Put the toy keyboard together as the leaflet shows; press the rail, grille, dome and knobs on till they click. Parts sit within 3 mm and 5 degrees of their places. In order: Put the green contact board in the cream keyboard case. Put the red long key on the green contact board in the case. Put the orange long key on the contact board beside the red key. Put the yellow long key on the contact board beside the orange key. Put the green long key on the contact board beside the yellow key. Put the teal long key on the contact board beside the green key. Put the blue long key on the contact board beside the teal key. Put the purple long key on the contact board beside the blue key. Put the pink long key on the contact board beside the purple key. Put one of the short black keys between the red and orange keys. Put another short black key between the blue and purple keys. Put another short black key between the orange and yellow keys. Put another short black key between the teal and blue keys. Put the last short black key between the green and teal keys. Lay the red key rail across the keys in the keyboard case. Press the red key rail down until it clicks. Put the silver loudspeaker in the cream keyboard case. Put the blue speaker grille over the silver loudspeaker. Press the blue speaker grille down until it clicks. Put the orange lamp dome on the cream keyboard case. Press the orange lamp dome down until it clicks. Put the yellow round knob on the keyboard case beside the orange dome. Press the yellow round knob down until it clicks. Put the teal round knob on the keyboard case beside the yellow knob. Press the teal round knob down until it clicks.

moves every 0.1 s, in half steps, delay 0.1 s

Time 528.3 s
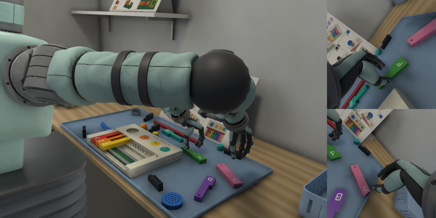C518 R560591430500600500576500565024t512521605i517557606m503557605e522521348 L532606471499600500414500450032t512483605i517438606m503438605e443558489

hold
hold
hold
R494496502 L494496500
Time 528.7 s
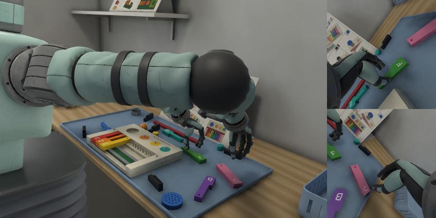C518 R560591430500600500576500565024t512521605i517557606m503557605e522521348 L532606471500600500414500450032t512483605i517438606m503438605e443558489

R495494504 L494496500500498500500
hold
hold
hold
L496508501e501496502
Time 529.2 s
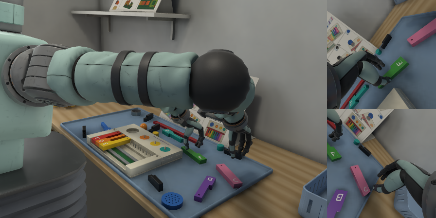C518 R560591430500600500576500565024t512521605i517557606m503557605e522521348 L532606471500600500414500449032t512483605i517438606m503438605e443559489

L496522501499502498500e503492503
L496524501e502494499
L496520501t500496500i500504500m500503500e502496495
L496512499t500494500i500507500m500505500
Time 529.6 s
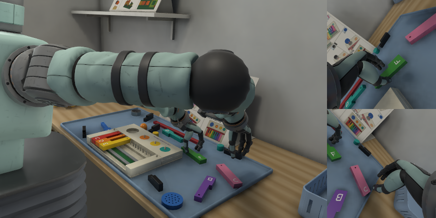C518 R560591430500600500576500565024t512521605i517557606m503557605e522521348 L532610471500600500414500450032t512483605i517438606m503438605e443558489

L496500499m500505500
Lt500495500i500507500m500505500
Lt500495500i500507500m500505500
Li500507500m500505500
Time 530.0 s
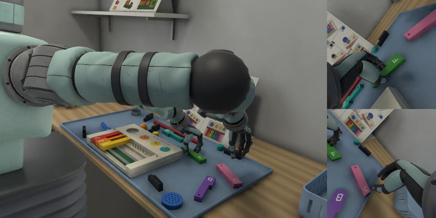C518 R560591430500600500576500565024t512521605i517557606m503557605e522521348 L532612471500600500414500450021t512478605i517445606m503443605e443558489

Lt500501500i500501499m500505500
Lt501495498i500505498m500501499
Lt501488497i500509497m500502499
Lt502481494i500512496m501503498
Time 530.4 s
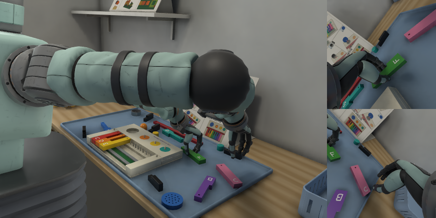C518 R560591430500600500576500565024t512521605i517557606m503557605e522521348 L532612471500600500414500450019t512479605i518447606m503447606e443558489

L496492499t502481494i499513496m501504498
L496474499m500505498
L494454500m500505498
L480434503500510500500t502483495
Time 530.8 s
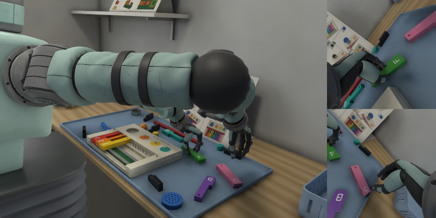C518 R560591430500600500576500565024t512521605i517557606m503557605e522521348 L532610471500600500414500450016t512476604i518448606m504446605e443557490

L459426503500524500500
L429452503500544500500e454500588
L402482504500560500500
L387496504501566502500
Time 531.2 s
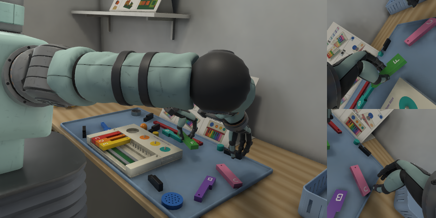C518 R560591430500600501576500565024t512521605i517557606m503557605e522521348 L523598471501600500406501467016t512476604i517448606m504446605e437556504

L387498503499568503500
L389498502499568503500
L389498504499568503500
L389498504499568503500
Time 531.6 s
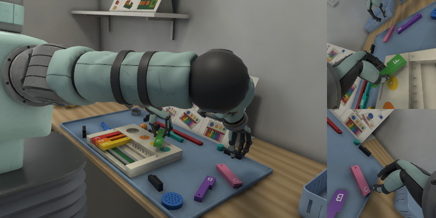C518 R559591430500600500576500565024t512521605i517557606m503557605e522521348 L500597472501600500401501516016t512476604i517448606m504446605e419558523

L389500504499568503500
L393500503499566503500
L404504503499560503500
L435516501498540501500
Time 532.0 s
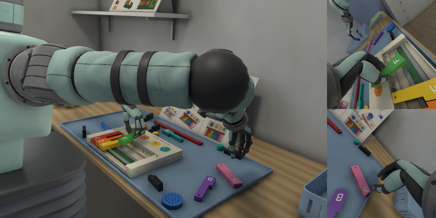C518 R560591430500600501576500565024t512521605i517557606m503557605e522521348 L476598473501600500421500562016t512476604i517448606m504446605e401556534

L468526500498520501500
L487520500501508502500
hold
hold
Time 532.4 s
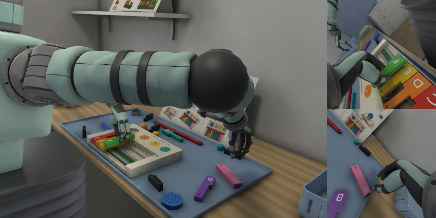C518 R559591430500600500576500565024t512521605i517557606m503557605e522521348 L467602473501600500435500576016t512476604i517448606m504446605e395557535

hold
L497498499496496501500
L497500499494494502500
L497502499494492502500
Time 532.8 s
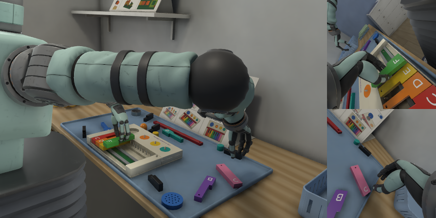C518 R560591430500600500576500565024t512521605i517557606m503557605e522521348 L467602473500600499434500575016t512476604i517448606m504446605e395557535

L499502498496492501500
L499502498
L497506499
L498508501
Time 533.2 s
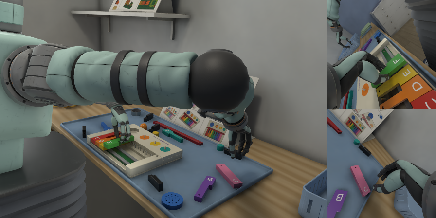C518 R560591430500600500576500565024t512521605i517557606m503557605e522521348 L467603473499600496431502572016t512476604i517448606m504446605e394558535

L498506501
L497502499
hold
hold
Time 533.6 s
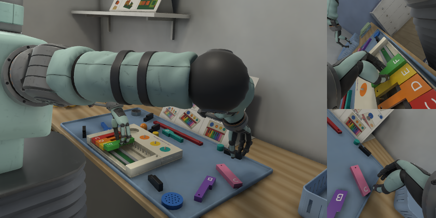C518 R560591430500600500576500565024t512521605i517557606m503557605e522521348 L468605473499600496431502572016t512476604i517448606m504446605e394559534

R484500522 L496500501497502499500t503483495
R471502546500502500500e515510539 Lt503487497i500510497m500504499
R460502569 L497500503499502498500t501496499i500503499m500501499
R452502584499502498500 Lt500501500i500499500m500499500
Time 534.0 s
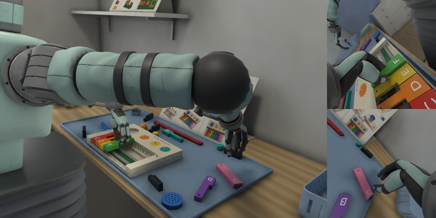C518 R557592435500600500577500564024t512521605i517557606m503557605e524522351 L467605473499600495431503573016t512476604i518448606m504446605e393559534

R446506590 Lt499502500m500499500
R446506595500502500500 Lt499503500i500499500m500498500
R446506595 Lt499503500i500499500m500498500
R444504595500502500500e504520598 L498498501t500505500i500495499m500496500
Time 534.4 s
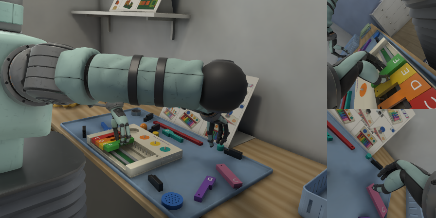C518 R546594455500600500578500563024t512521605i517557606m503557605e528528368 L467605473499600495432503573020t512477604i518445606m503444605e393559534

R444504595502504499500e496516601 L497492499t500506500i500494499
R446504595 L498482501500498500500i500496499
R446504595 L494470508500492500500t500501500
R445506593500502500500 L490464520500480500500t500497500i500502500m500501500
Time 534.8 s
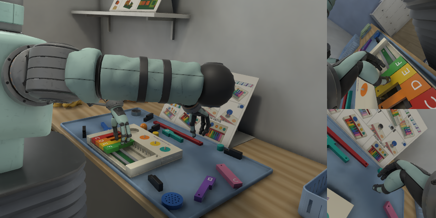C518 R535595476500600500579500562024t512521605i517557606m503557605e527532389 L467604473499600495431503573029t512482604i518440605m503441605e393558535

R445504593 L483472544502458499500t501494500i500503500m500502500
R445506593502502499500 L476486565502438499500t500498500i500502500m500501500
R446514590502502499500 L473494575502428499500t500496499i500503499m500502499
R453524579e446522584 L471498577503424501500t500501500i500499500m500500499
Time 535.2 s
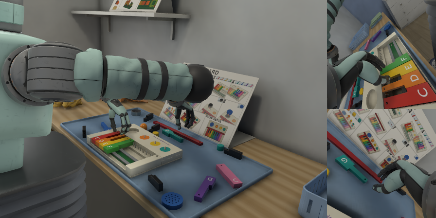C518 R523597497500600500580501560024t512521605i517557606m503557605e520536411 L464599483501600496413503549024t513479604i518442605m503442605e384554538

R472532548 L473498577503424501500i500499500m500499500
R491534516 L476498578503424501500m500499501
R500522500502500499500 L477496575503424503500
L476498574503426503500
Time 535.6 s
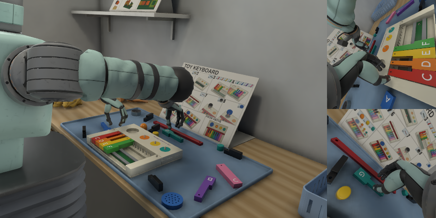C518 R516604509500600500580500560024t512521605i517557606m503557605e511541423 L458599501502600498400502494025t513479604i518442605m503442605e371553539

R499500496 L475508574503428501500
L477518569501432502500
L485528543501456502500
R501496497 L494534515503482501500
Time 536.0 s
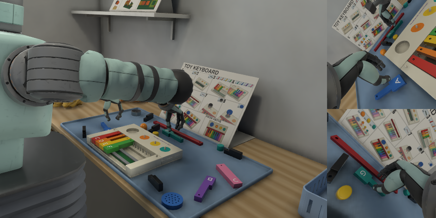C518 R516606509500600500580500560024t512521605i517557606m503557605e511542423 L453601517501600499418500443025t513480604i518442605m503442606e367554538

L498524501
hold
hold
hold
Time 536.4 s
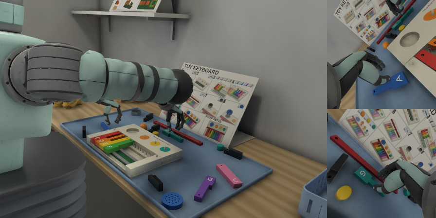C518 R516606509500600500580500560024t512521605i517557606m503557605e511542423 L452606519501600500423500437025t513480604i518442605m503442606e366557537

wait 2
R501498496 L502498495
hold
R501496496
L501496496
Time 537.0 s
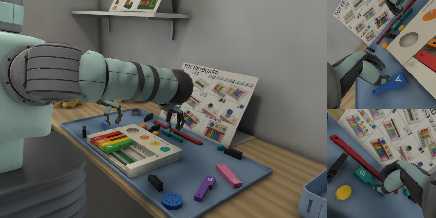C518 R517606509500600500580500560024t512521605i517557606m503557605e511542423 L453606519500600500423500437025t513480604i518442605m503442606e367557537

hold
R499498496
R499510496
R499522496500502500500
